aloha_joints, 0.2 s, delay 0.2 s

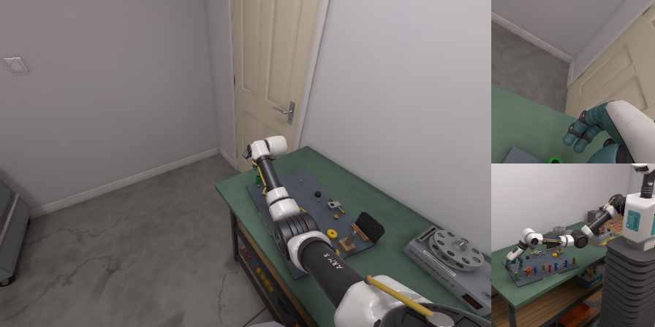R joints 46 11 60 9 -70 0, 663 -340 956, 0 1 -100, 100 -10 0, 33, tips 15 23 124, 24 71 125, 6 71 125, -10 40 66, -22 38 59. Torso joints 409. Base. Head -22 38. Camera 77 -37 1524, 72 -29 -62, -38 -93 0
[0.805, 0.198, 1.056, 0.150, -1.214, -0.004, 0.34, 0.015, 0.023, 0.124, 0.024, 0.071, 0.125, 0.006, 0.071, 0.125, -0.010, 0.040, 0.066, -0.022, 0.038, 0.059, 0.409, 0.000, 0.000, 0.000, -0.386, 0.663]

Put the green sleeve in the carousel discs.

[0.790, 0.189, 0.977, 0.145, -1.119, -0.010, 0.34, 0.015, 0.023, 0.124, 0.024, 0.071, 0.125, 0.006, 0.071, 0.125, -0.010, 0.040, 0.066, -0.021, 0.038, 0.059, 0.409, 0.000, 0.000, 0.000, -0.385, 0.663]
